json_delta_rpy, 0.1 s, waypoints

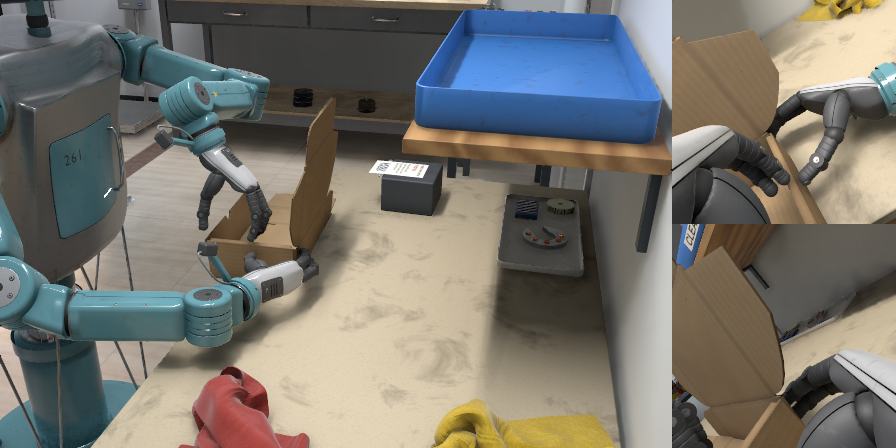R 564 -101 55, -36 92 -14, 93 36 -3, 71, tips 15 4 124, 21 90 126, 4 90 125. L 474 -91 94, -13 -20 -97, -99 -8 15, 71, tips 15 -3 124, 21 -89 125, 4 -89 125. Base. Camera 932 -1092 621, -23 87 -43, 97 26 -1

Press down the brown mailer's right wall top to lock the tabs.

{"right": {"position": {"x": -5.3, "y": 1.6, "z": -0.2}, "rotation": {"roll": 0.0, "pitch": 0.0, "yaw": 0.3}, "grip": 0.72, "thumb": {"thumb_x": 0.5, "thumb_y": 1.8, "thumb_z": -0.3}, "index": {"index_x": 0.1, "index_y": -1.1, "index_z": -0.3}, "middle": {"middle_x": 0.0, "middle_y": -0.6, "middle_z": 0.0}}, "left": {"position": {"x": -0.5, "y": -0.1, "z": -20.3}, "rotation": {"roll": -0.2, "pitch": 0.1, "yaw": 0.1}, "grip": 0.73, "thumb": {"thumb_x": 0.2, "thumb_y": -0.7, "thumb_z": -0.8}, "index": {"index_x": 0.3, "index_y": 0.0, "index_z": -0.2}, "middle": {"middle_x": 0.0, "middle_y": -0.2, "middle_z": 0.0}}, "base": {"forward": 0.0, "left": -0.3, "turn_left": 0.0}}
